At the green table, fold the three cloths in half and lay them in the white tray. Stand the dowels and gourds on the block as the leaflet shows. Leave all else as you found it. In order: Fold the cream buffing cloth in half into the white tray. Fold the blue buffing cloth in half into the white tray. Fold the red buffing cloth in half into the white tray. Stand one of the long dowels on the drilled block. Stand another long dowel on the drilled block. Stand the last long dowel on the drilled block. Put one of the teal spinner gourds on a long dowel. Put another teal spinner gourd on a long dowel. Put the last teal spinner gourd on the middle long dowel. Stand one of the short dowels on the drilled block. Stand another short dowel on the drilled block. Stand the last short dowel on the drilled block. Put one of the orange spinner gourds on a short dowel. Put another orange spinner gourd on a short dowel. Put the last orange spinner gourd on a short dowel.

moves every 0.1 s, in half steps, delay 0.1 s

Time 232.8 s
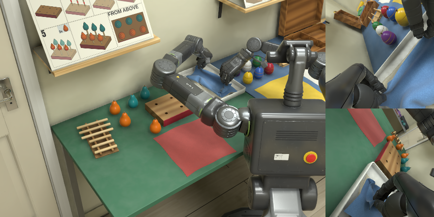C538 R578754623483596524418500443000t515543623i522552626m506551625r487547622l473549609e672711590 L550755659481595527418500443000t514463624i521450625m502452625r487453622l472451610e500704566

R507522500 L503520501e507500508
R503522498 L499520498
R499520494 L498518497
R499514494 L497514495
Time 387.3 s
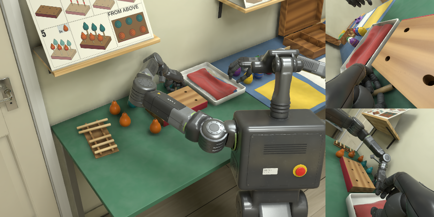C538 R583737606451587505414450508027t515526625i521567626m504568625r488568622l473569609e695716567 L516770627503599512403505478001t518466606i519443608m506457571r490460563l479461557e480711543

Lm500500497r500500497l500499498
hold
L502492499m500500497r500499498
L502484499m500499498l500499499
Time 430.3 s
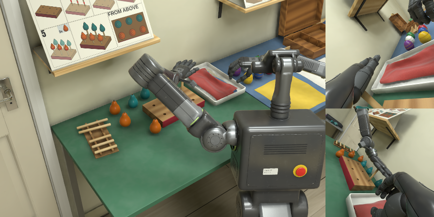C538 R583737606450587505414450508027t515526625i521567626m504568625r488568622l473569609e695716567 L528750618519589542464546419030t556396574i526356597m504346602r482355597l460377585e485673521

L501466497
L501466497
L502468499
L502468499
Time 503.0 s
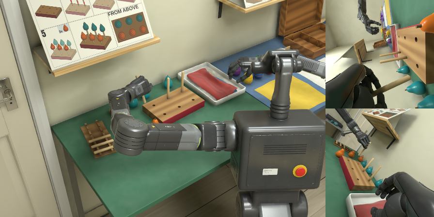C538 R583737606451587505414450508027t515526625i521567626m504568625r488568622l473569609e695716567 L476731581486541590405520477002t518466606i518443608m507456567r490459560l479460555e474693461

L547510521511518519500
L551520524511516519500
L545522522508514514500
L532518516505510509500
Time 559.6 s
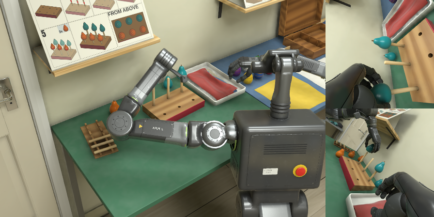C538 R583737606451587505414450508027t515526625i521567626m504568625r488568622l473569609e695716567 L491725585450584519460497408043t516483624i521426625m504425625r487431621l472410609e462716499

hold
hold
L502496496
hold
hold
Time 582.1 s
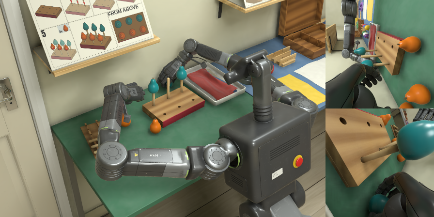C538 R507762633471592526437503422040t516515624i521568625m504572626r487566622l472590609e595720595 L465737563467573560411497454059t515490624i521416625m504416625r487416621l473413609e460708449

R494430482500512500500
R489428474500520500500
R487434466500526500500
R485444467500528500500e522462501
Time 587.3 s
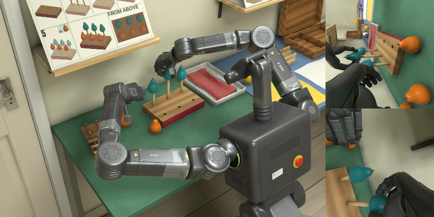C538 R504725596517592535409501542040t517515624i521568625m504572625r488566622l472590609e597674578 L465737563467573560411497454059t515490624i521416625m504416625r487416621l473413609e460707449

R503502498t498511499
R504502500501500502500
R503504501
hold
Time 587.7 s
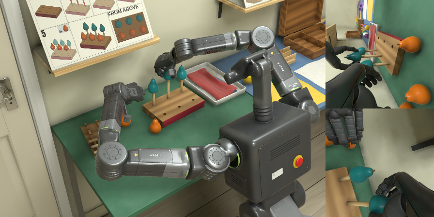C538 R504726596517592535409501542040t516515624i521568625m504572625r488566622l472590609e597674578 L465737563467573560411497454059t515490624i521416625m504416625r487416621l473413609e460707449

R503502498
R503500498
Rt498509499i500498500m500495499r500499500
Rt498507499i500499500
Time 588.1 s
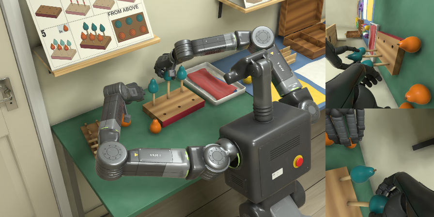C538 R504727596517592535409500542040t516515624i521568625m504572625r488566622l472590609e597674578 L465737563467573560411497454059t515490624i521416625m504416625r487416621l473413609e460707449

hold
hold
R502502499t499508499
R502506499
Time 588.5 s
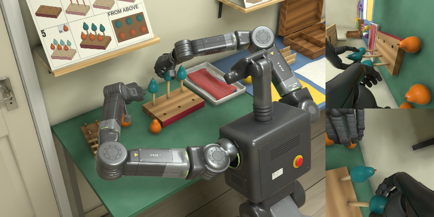C538 R504727596517592535409500542040t515515624i521568625m504572625r488566622l472590609e597674578 L465737563467573560411497454059t515490624i521416625m504416625r487416621l473413609e460707449

R504508500
R504508500
R503510501
R502510499e494502497
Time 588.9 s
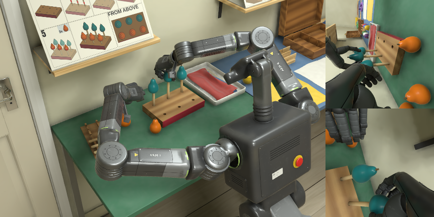C538 R504729596517592536409500542040t515515624i521568625m504572625r488566622l472590609e597675579 L465737563467573560411497454059t515490624i521416625m504416625r487416621l473413609e460707449

R503510498
R503510498
R502508499
R502510499
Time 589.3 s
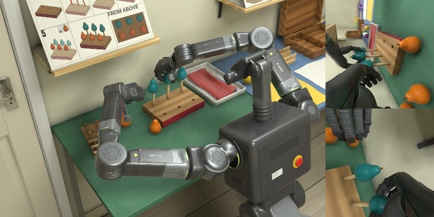C538 R504732596517592536409500542040t515515624i521568625m504572625r488566622l472590609e596675579 L465737563467573560411497454059t515490624i521416625m504416625r487416621l473413609e460708449

R503508498
R504508500
R503504501
R503504501t500508499
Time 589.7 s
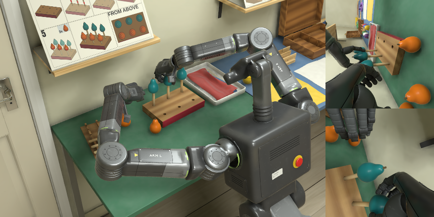C538 R504734596517592535409500542040t515515624i521568625m504572625r488566622l472590609e596676579 L465737563467573560411497454059t515490624i521416625m504416625r487416621l473413609e460708449

R502502499
hold
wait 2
R503498498t500504500m500498500r500499500
R506498499t499500500i500499500m500499500r500499500
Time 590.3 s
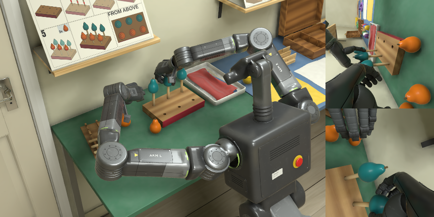C538 R504735596517592535409500542040t516515624i521568625m504572625r488566622l472590609e596676579 L465737563467573560411497454059t515490624i521416625m504416625r487416621l473413609e460708449

R506498499t500499500i500501500m500501500r500501500l500501500
R506498499t500499500i500502500m500502500r500502500l500502499
Rt500498500i500503500m500503500r500503500l500503499
Rt500497500i500504500m500503500r500504500l500504499
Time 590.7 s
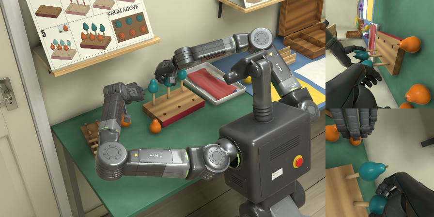C538 R504735596517592536409500542044t516513624i521570625m504574625r488568622l473590609e596676579 L465737563467573560411497454059t515490624i521416625m504416625r487416621l473413609e460708449

Rt500492500i500513500m500509500r500511500l500507497
Ri500514500m500510500r500515500l500507497
Rt500497500
Rt500501500r500508499l499503499
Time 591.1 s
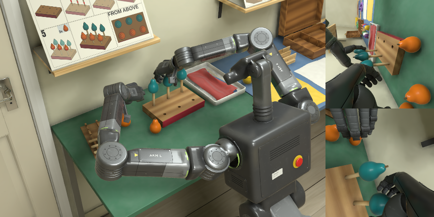C538 R504735596517592535409500542062t515506624i521583626m504583626r488580622l473596607e596676579 L465737563467573560411497454059t515490624i521416625m504416625r487416621l473413609e460708449

Rl500499500
R503490498l500497501 L501496497499498498500
R503476498l500497501 L498496492500492493500
R503458498499498503500l500497502 L494496485499486487500
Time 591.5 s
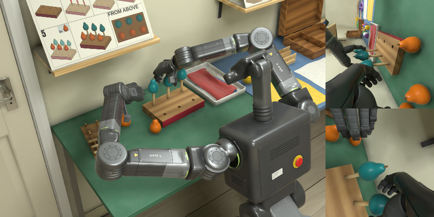C538 R504734596517592535409500542062t515508624i521585625m504585625r487585621l472595607e596676579 L464737563467574559412498453059t515490624i521416625m504416625r487416621l473413609e460708449

R505444497499496503500 L491496480499482482500
R512436497499494505500l500496502e523480496 L490496478500480479500
R522436494497492511500l500495502e538476501 L487496477500478479500
R535444489496492514500l500496501 L487496477500478479500
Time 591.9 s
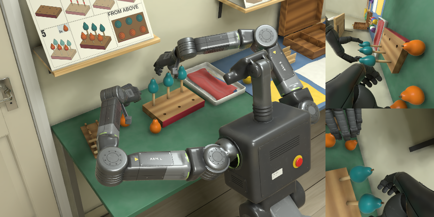C538 R505723595513593535408498539062t515508624i521585625m504585625r487586621l472592608e599673579 L462737559470578555419509442059t515490624i521416625m504416625r487416621l473413609e461709445

R545450486495490515500 L488496475500476479500
R553466488495488515500l500499500 L488498475499476478500
R560490496495488515500l500500499 L486498476500478479500
R565506502496488516500l500500499 L485498474500478479500
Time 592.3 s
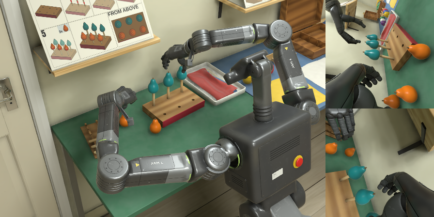C538 R514715593501594533406489532062t515508624i521585625m504585625r487586621l473585610e613669582 L459737553473583550432520429059t515490624i521416625m504416625r487416621l473413609e462711439

R567516508496490514500l500500499e586520529 L485498474500478479500
R565520509495490512500l499505498e581522525 L485496474499478478500
R563520510495490512500 L485498474499478478500
R565522509494490513500 L484496472500476479500
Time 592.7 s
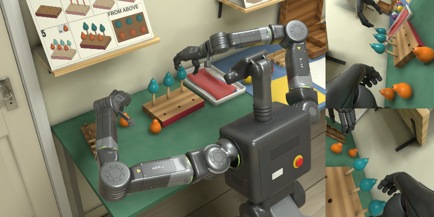C538 R526718594489595530405481526062t515508624i521585625m504585625r487586621l474583611e631673588 L455737548479587545448529420059t515490624i521416625m504416625r487416621l473413609e463713433

R566524510494490513500 L486500471500476479500
R563524512496490514500l500500499 L486498471500478479500
R562526511496490514500 L486500471499478478500
R562528511495488512500l499504499e579548501 L484500472500478479500
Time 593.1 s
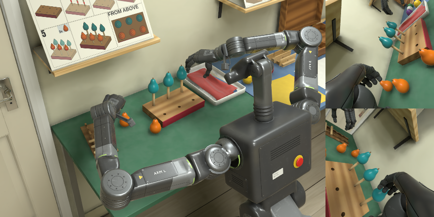C538 R539724597477594526406472520062t515508624i521585625m504585625r487586621l474583611e649682592 L452737542485589542467536413059t515490624i521416625m504416625r487416621l473413609e465716428

R562528511494488513500 L484504472500478479500
R560528512494490513500 L485506470499478478500
R560528512495490512500l500501499 L485506470500478479500
R560530512496490514500l500501499 L482508469500476479500
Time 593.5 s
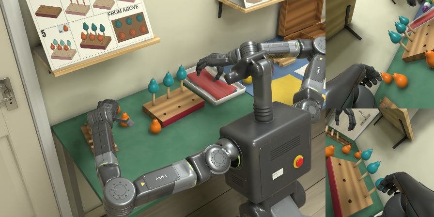C538 R550730599467592520408464513062t515508624i521585625m504585625r487586621l473586610e666693592 L449739536493591540488539409059t515490624i521416625m504416625r487416621l473413609e467719423

R560530512496490514500l500500499 L482510469500476479500
R560530512495490512500l499504499 L484512468499478478500
R562528511495488512500 L484514468499478478500
R560526512495488515500 L483516466500478479500
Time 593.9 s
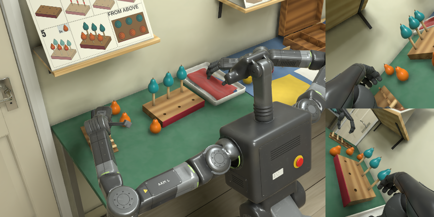C538 R562736601457589515411456508062t515508624i521585625m504585625r487586621l474584611e681706587 L445742530501592539509539408059t515490624i521416625m504416625r487416621l473413609e470723418

R560526512495490515500l500500499 L483516466500478479500
R560528512496490514500l500501499 L483516466500478479500
R559530510497488511500l500500499 L481518467500478479500
R552526509497488511500l499505498 L483516471499480482500
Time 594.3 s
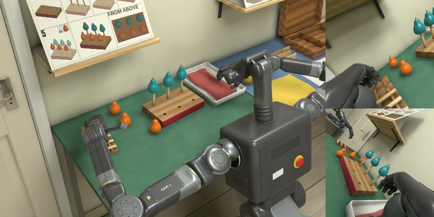C538 R574742603447585508415447503062t515508624i521585625m504585625r487586621l474582611e693718578 L442745523509591540529536411059t515490624i521416625m504416625r487416621l473413609e473727413

R539520508496492509500 L486512476498484485500
R524510505499496505500 L493506483499490491500
hold
R504500500500498500500
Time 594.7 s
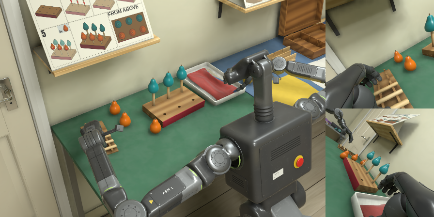C538 R581745605443582504418442500062t515508624i521585625m504585625r487586621l474584611e698722573 L439748519513590541541533415059t515490624i521416625m504416625r487416621l473413609e476729410

hold
Rl500500499
Rl499504499
R496496498 L498498497 B499500499
R490496499 L496498493500498500500 B498499497
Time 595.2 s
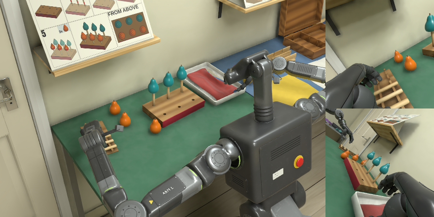C538 R581746605443582504418443500062t515508624i521585625m504585625r487586621l474582611e698722572 L439748519513590541541533415059t515490624i521416625m504416625r487416621l473413609e476729410

R485498502500498500500l500501499 L494496490 B497499495
R481498504500496500500l500501499 L490496487500496500500 B496499493
R472498504500496500500l500500499 L484496484500496500500 B494498490
R465498504501496502500l499504499 L481498479500494500500e505498493 B493497488
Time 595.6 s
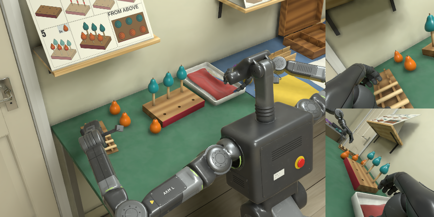C538 R581746605443582503418443500062t515508624i521585625m504585625r487586621l474584611e698721573 L439748519513590541541532415059t515490624i521416625m504416625r487416621l473413609e476730410

R462498506501494502500 L481496474500494500500 B492497486
R456498507500492500500 L477498472500494500500 B491497485
R451498507500492500500l500500499e459478542 L472498472500494500500 B491497483
R447498508500492500500l500501499 L470498469500492500500 B490496482
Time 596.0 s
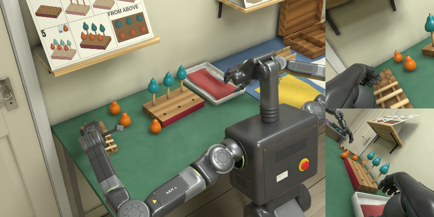C538 R581745605443582503418443499062t515508624i521585625m504585625r487586621l473585610e699718574 L439748518513590541541532415059t515490624i521416625m504416625r487416621l473413609e478730412

R440496509500492500500l500500499 L467498466500490500500 B489496480
R439498507501492502500l498505498 L469494462501490502500 B488496479
R438498508501492502500 L466496462501490502500 B487496478
R436498509500492500500 L464498461500490500500e509502488 B487496478
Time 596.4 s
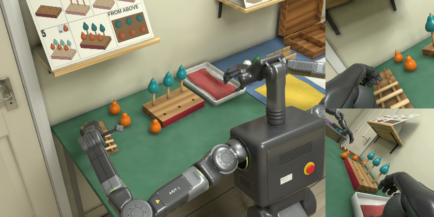C538 R581745605443582503418443499062t515508624i521585625m504585625r487586621l474582611e699715574 L439748519513590541541532415059t515490624i521416625m504416625r487416621l473413609e481733414

R432496509500490500500 L464498461500490500500 B487495477
R430498510501490502500l500500499 L464498461498490501500 B487495476
R433500511501490502500 L464496461498490501500 B486496477
R432498509500490500500l499504499e436500537 L464496461500490500500 B486496477
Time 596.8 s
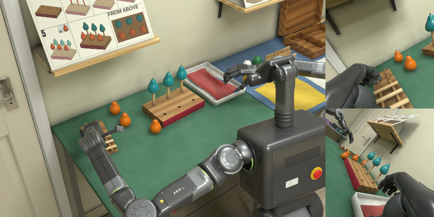C538 R581746605443582503418443499062t515508624i521585625m504585625r487586621l473584611e698714573 L439748518513590541542532415059t515490624i521416625m504416625r487416621l473413609e484734416

R432496507500490500500e432494534 L464498458500490500500 B487495477
R436496509501492502500 L466496462500490500500 B487495478
R439498510501492502500l500501499 L468496465500492500500 B488496479
R440500509500492500500l500501499 L467498463500492500500 B488496479
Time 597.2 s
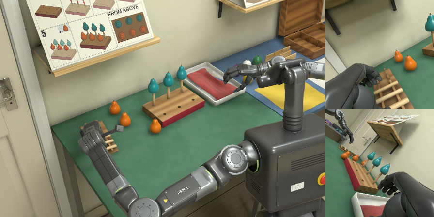C538 R581745604443582503418443499062t515508624i521585625m504585625r487586621l473585610e696714570 L439748518513590541542532415059t515490624i521416625m504416625r487416621l473413609e486735418

R440496509500492500500l500501499 L467498466500492500500 B489496480
R448498507500492500500l499505498 L472496468501492502500 B489497482
R453496506501494502500 L477496472501492502500 B490497483
R457498506501494502500e452502516 L478496474500492500500 B491497484
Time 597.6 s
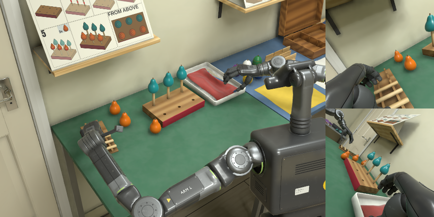C538 R580746604443582503418443500062t515508624i521585625m504585625r487586621l474583611e694716566 L439748518513590541541533415059t515490624i521416625m504416625r487416621l473413609e488737420

R464498505501494502500l500500499 L480496477 B493497487
R468498505 L482498480498496501500 B494498489
R474498503500496500500l499504499 L486498483500496500500 B495498491
R479496503 L489496485500496500500 B496498493
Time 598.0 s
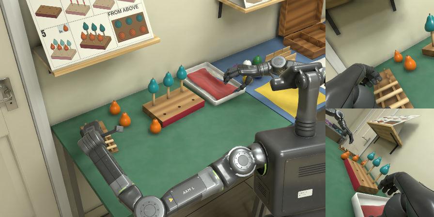C538 R580746604442582503418442499062t515508624i521585625m504585625r487586621l474581611e692717563 L439748518513590541541532415059t515490624i521416625m504416625r487416621l473413609e490737422

R487496501 L494496490 B497499495
R496498500l500501499 B498500497
Rl500501499 L501498497
R502498499l500500499
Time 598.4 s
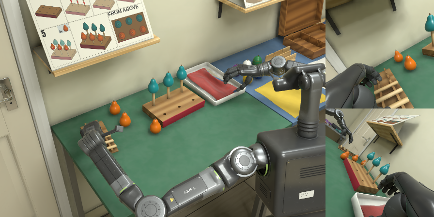C538 R580746604442582503418442500062t515508624i521585625m504585625r487586621l473585610e691717562 L439748518513590541541532415059t515490624i521416625m504416625r487416621l473413609e490738423

R502496499l499505498
Rl499505498
hold
L502496499
Rl500500499
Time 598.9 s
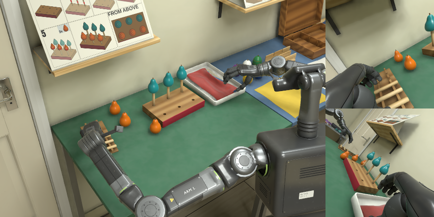C538 R580745604442582503418442500062t515508624i521585625m504585625r487586621l474584611e691717562 L439748518513590541541532415059t515490624i521416625m504416625r487416621l473413609e490738423

Rl499504499
hold
hold
Rl500501499
Rl500501499 Lt500504501i499495501m500509498r500503499l500501500
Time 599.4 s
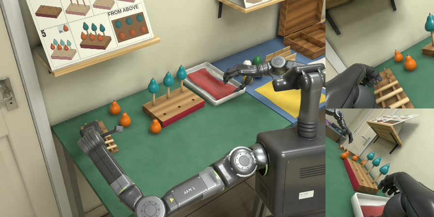C538 R580745604442582503418442500062t515508624i521585625m504585625r487586621l473586610e691717562 L439748518513590541541532415059t515490624i521416625m504416625r487416621l473413609e490738423

Rl500500499 Lt500511501i497487501m501526485r500519492l501513500
Rl500500499 Lt500518499i495482499m501535467r502540472l504535490
Rl499505499 Lt500517498i495485498m502530454r503539457l507546467
Lt500512498i496491498m501515469r503524457l504532455
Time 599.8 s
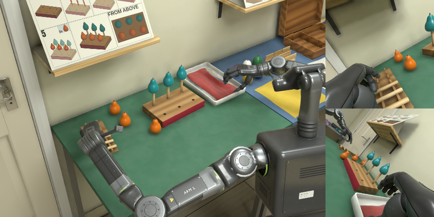C538 R580745604442582503418442500062t515508624i521585625m504585625r487586621l474582611e691717562 L439748518513590541541532415065t515504625i518401625m505447602r488447605l475439605e490738423

Li498496499l502512462
Rl499501499 Lm501501494r500501490l500500481
Rl500500499 Lr500500495l501500493
Lt500496501i500504501m500500496r500499496
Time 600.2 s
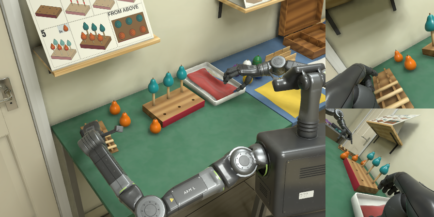C538 R580745604442582503418442500062t515508624i521585625m504585625r487586621l473587610e691717562 L439748518513590541541532415072t515512623i515395624m506456577r490461570l479461561e490738423

L502500499t500490502i500510502l500500499
Rl500501500 L502502499t500485501i500515501
L502504499t500487499i500514496
L502506499t500490494i500511491
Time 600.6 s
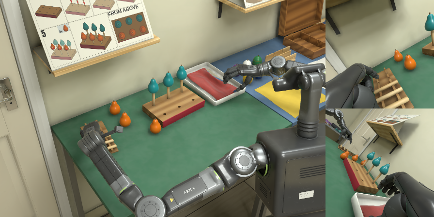C538 R580745604442582503418442500062t515508624i521585625m504585625r487586621l473588609e691717562 L439749518513590541541532415053t515500625i515408625m506456574r490460566l479461560e490738423

L502508499t500491488i501511484
L503506498t501489484i501510486
L503506498t501490487i501510491
L502506499t501488492i501510497
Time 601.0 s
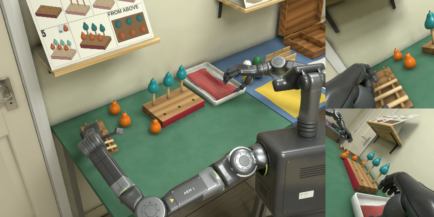C538 R580745604442582503418442500062t515508624i521585625m504585625r487586621l473588609e691717562 L439751518513590541541532415032t516487611i516423609m506456574r490460566l479461560e491738422

L502508499t501490497i501511500
L502508499t501489499i500505500
L503506501t501492500i501505500
L502506499t499503500i500502499l500500499
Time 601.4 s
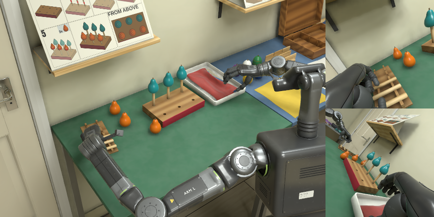C538 R580745604442582503418442500062t515508624i521585625m504585625r487586621l473588609e691717562 L439753518513590541541532415015t517474606i517433608m506457574r490460566l479461560e491739422

L502508499t499505500i500501500l501500500
L502508499t500501500i500501500
L502506499
L503506498t501496500
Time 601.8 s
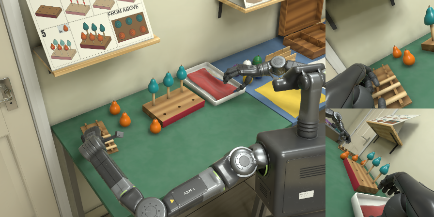C538 R580745604442582503418442500062t515508624i521585625m504585625r487586621l473588609e691717562 L439755518513590541541532415015t517475607i517434608m506457574r490460566l479461560e491740422

L503506498t500499500i500501500
L502506499t500497499i500504499m500500499r500500499l500500499
L502508499t500498500i500501500m501500500r499500500l499500500
L502508499t500498499i500502499m500500499
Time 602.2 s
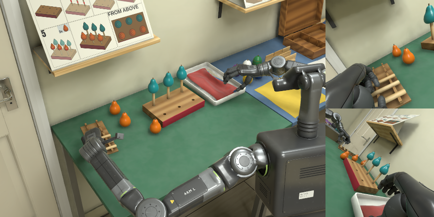C538 R580745604442582503418442500062t515508624i521585625m504585625r487586621l473588609e691717562 L439757518513590541541532415011t517472606i518436608m506457574r490460566l479461559e491740422

L503506501t500499500i500499500m500500501
L503506501l501500500
L502506499r501500500l501500500
L502506499
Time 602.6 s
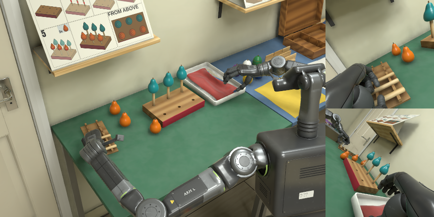C538 R580745604442582503418442500062t515508624i521585625m504585625r487586621l473588609e691717562 L439759519513590540541532415009t517470606i518436607m506457574r489460566l478461560e492741422

L502506499
L503508498
L503508498
L503506501
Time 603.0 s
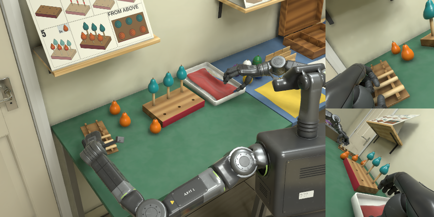C538 R580745604442582503418442500062t515508624i521585625m504585625r487586621l473588609e691717562 L439762518513590541541532415009t517470606i518436607m506457574r490460566l479461560e492741421

L502502499
L502500499
hold
hold
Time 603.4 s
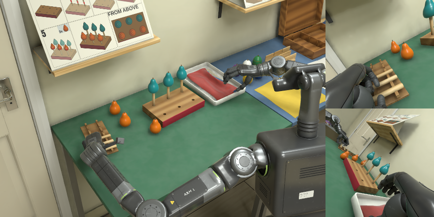C538 R580745604442582503418442500062t515508624i521585625m504585625r487586621l473588609e691717562 L439763519513590541541532415009t517470606i518436607m506457574r490460566l479461560e492742421

L502498499
L502502499
L502504499
L502506499
L502506499
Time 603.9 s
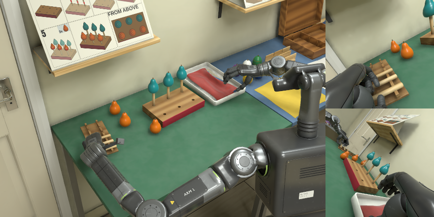C538 R580745604442582503418442500062t515508624i521585625m504585625r487586621l473588609e691717562 L439764519513590541541532415009t517470606i518436607m506457574r490460566l479461560e492742421

L502508499e497494502
L502508499
L502506499
L502504499
